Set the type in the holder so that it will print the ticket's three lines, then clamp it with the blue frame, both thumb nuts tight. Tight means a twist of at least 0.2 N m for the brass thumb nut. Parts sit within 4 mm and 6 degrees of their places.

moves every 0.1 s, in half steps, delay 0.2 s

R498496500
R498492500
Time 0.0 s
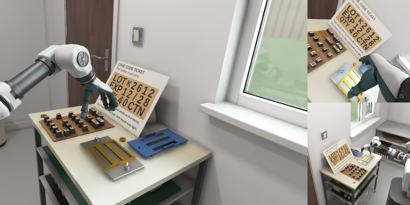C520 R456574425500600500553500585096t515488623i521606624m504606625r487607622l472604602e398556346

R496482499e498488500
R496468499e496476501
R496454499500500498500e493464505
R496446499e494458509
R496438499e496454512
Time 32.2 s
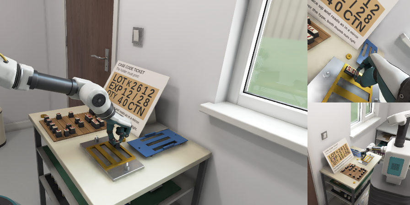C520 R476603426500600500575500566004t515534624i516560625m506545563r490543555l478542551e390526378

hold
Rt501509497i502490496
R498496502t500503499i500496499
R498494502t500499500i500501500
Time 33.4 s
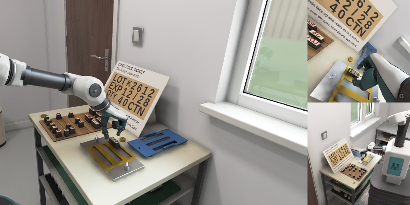C520 R469597429500600500575500566020t515523624i515571625m506544567r490541560l478541554e388523369

R383500546m500500502r500501503l501499504
R385500544r500500502l500500502
R383502546r500500502
R381502543
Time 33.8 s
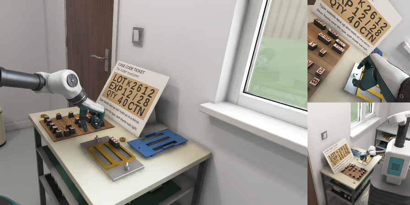C520 R447596437500600500575500566021t515522624i515572625m506543573r490541563l479539558e378525362

R383500544
R386500542500500500500r500499501
R392500543
R405502537
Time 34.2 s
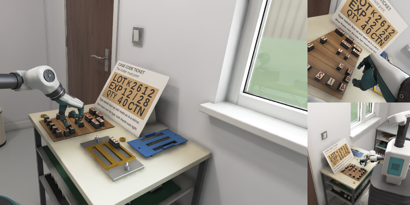C520 R425597445500600500575500566021t515522624i515572625m506543574r490541565l478539559e361536363

R424504530
R450510520
R474514512
R491510507
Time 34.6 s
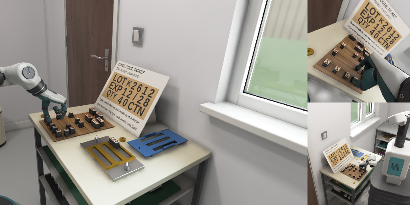C520 R406597452501600500575500566021t515522624i515572625m506543574r490540566l478539559e339545372

R497504504
hold
hold
hold
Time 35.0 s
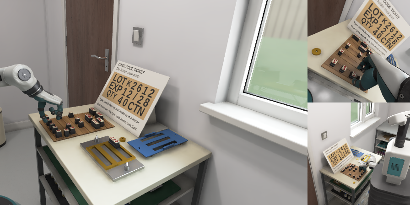C520 R403600453500600500575500566021t515522624i515572625m506543574r490540566l478539559e335547375

hold
R500500502
R502500502
hold
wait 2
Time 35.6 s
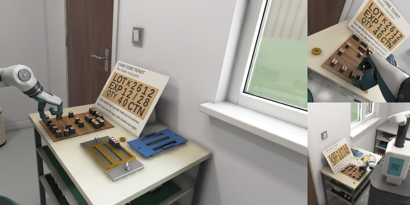C520 R403600453500600500575500566021t515522624i515572625m506543574r490540566l478539559e335547375

R498514502t500506500i500495500
R497530504t500512500i500489500
R497530504i500489500
R499516504t500503499i500497499
R500504502t501507498i501493498m500500498r500501498l501500499
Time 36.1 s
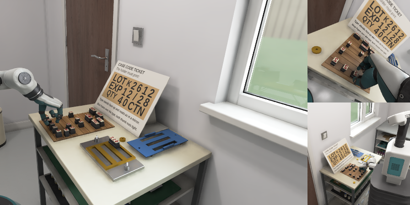C520 R403604453500600500575500566010t515529624i515565626m506543574r490540566l478539559e334547375

Rt501512496i502488496m500500497r500500497l501500497
Rt501514496i502487496
Rm500500497r500500497
Rm500500497r500500497l501500497
